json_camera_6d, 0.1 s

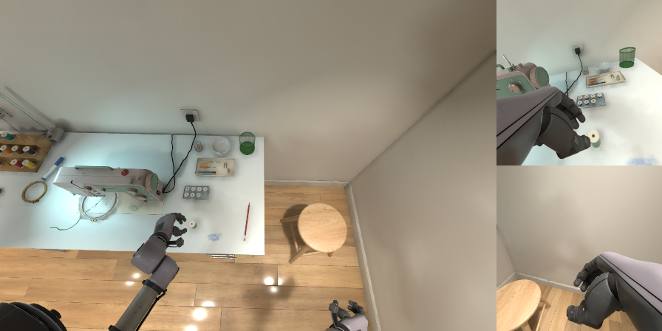R 324 471 712, 5 4 100, 99 14 -6, 33, tips 15 22 124, 23 71 126, 5 70 125, -11 40 66, -27 38 59. L -257 237 831, 30 34 89, 35 83 -43, 23, tips 15 -28 125, 22 -68 127, 5 -64 126, -11 -40 65, -27 -38 58. Base. Head 22 63. Camera 1737, 0 -45 -89
{"right": {"position": [0.324, 0.471, 0.712], "rotation": [0.146, -0.989, 0.034, 0.988, 0.143, -0.059], "gripper": 0.033, "thumb": [0.015, 0.022, 0.124], "index": [0.023, 0.071, 0.126], "middle": [0.005, 0.070, 0.125], "ring": [-0.011, 0.040, 0.066], "little": [-0.027, 0.038, 0.059]}, "left": {"position": [-0.257, 0.237, 0.831], "rotation": [0.889, -0.438, -0.132, 0.347, 0.834, -0.429], "gripper": 0.023, "thumb": [0.015, -0.028, 0.125], "index": [0.022, -0.068, 0.127], "middle": [0.005, -0.064, 0.126], "ring": [-0.011, -0.040, 0.065], "little": [-0.027, -0.038, 0.058]}, "base": [0.000, 0.000, 0.000], "head": [0.385, 1.100]}

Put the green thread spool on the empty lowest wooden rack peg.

{"right": {"position": [0.324, 0.471, 0.712], "rotation": [0.145, -0.989, 0.034, 0.988, 0.143, -0.059], "gripper": 0.033, "thumb": [0.015, 0.022, 0.124], "index": [0.023, 0.071, 0.126], "middle": [0.005, 0.070, 0.125], "ring": [-0.011, 0.040, 0.066], "little": [-0.027, 0.038, 0.059]}, "left": {"position": [-0.270, 0.244, 0.864], "rotation": [0.887, -0.440, -0.140, 0.347, 0.836, -0.425], "gripper": 0.040, "thumb": [0.015, -0.019, 0.124], "index": [0.023, -0.075, 0.125], "middle": [0.005, -0.075, 0.125], "ring": [-0.012, -0.040, 0.066], "little": [-0.027, -0.037, 0.059]}, "base": [0.000, 0.000, 0.000], "head": [0.384, 1.100]}
